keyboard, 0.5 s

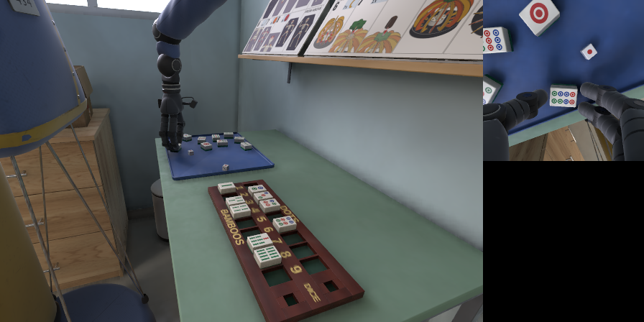R -232 303 849, 0 100 0, -12 0 -99, 44, tips 0 -34 177, 15 33 178, -15 33 178. Camera 1141, 1 40 92, 100 -3 0

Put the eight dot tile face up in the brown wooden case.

> f4 w4 x22 thumb 0 4 -1 index 0 -2 -1 middle 0 -3 -1
